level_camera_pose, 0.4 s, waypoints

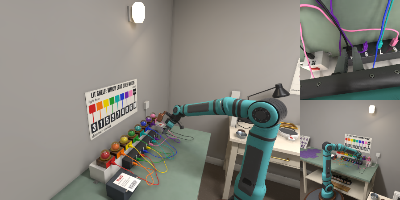R 125 606 1115, -45 87 18, -37 0 -93, 12. Camera 681, 0 29 96, 100 -1 0
R531651529455587518463500407012

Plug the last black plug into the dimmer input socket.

R525661532456587521457500410000
